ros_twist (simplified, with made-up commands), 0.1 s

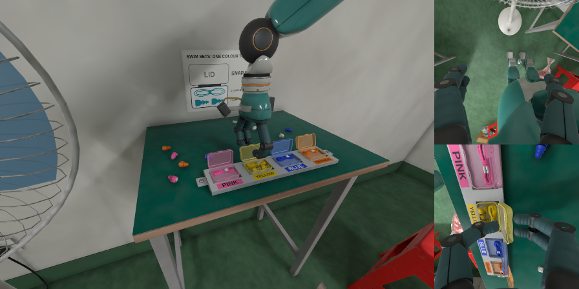R 340 -355 28, -10 4 -99, 89 -45 -11, 21, tips 0 -20 130, 12 18 131, -12 19 130. L 259 169 317, 0 0 -100, 0 -100 0, 126, tips 0 75 145, 12 -74 147, -12 -74 147. Base. Head -45 31. Camera 171 -64 247, 61 -61 -51, -71 -71 0

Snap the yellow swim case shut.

right_twist: {linear: {x: -0.018, y: 0.009, z: 0.010}, angular: {x: 0.00, y: 0.00, z: 0.00}}
right_gripper: {position: 0.021}
right_thumb: {thumb_x: 0.000, thumb_y: 0.000, thumb_z: 0.000}
right_index: {index_x: 0.000, index_y: 0.000, index_z: 0.000}
right_middle: {middle_x: 0.000, middle_y: 0.000, middle_z: 0.000}
left_twist: {linear: {x: 0.000, y: 0.000, z: 0.000}, angular: {x: 0.00, y: 0.00, z: 0.00}}
left_gripper: {position: 0.126}
left_thumb: {thumb_x: 0.000, thumb_y: 0.000, thumb_z: 0.000}
left_index: {index_x: 0.000, index_y: 0.000, index_z: 0.000}
left_middle: {middle_x: 0.000, middle_y: 0.000, middle_z: 0.000}
cmd_vel: {linear: {x: 0.000, y: 0.000}, angular: {z: 0.00}}
head: {pan: 0.00, tilt: 0.00}
